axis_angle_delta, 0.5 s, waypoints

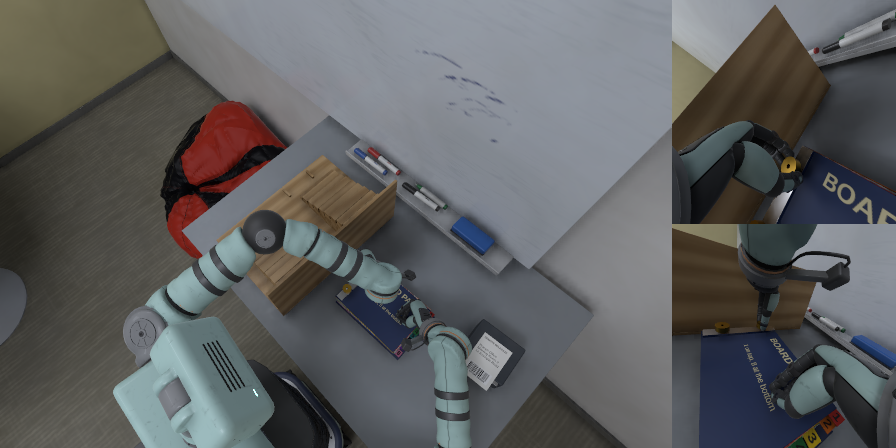R 550 -76 814, -32 39 -87, 77 64 1, 0, tips 13 34 102, 19 41 105, 4 36 100. L 582 76 825, 2 4 -100, -32 -94 -5, 18, tips 14 -25 104, 20 -55 105, 5 -55 105. Base. Camera 307 -203 1872, 26 37 -89, 72 -69 -8

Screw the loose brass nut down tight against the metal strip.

right position: -0.1 -0.1 -0.9; rotation: -0.39 0.90 -0.17 0.4; gripper: 0.1; thumb: 0.0 0.1 0.0; index: -0.1 -0.1 -0.1; middle: -0.2 0.7 0.6
left position: 0.0 0.1 0.0; rotation: 0.00 0.01 -1.00 57.9; gripper: 0.3; thumb: -0.1 -1.1 -0.3; index: -0.1 0.4 -0.1; middle: 0.0 0.5 -0.2
base: 0.0 0.0 0.0
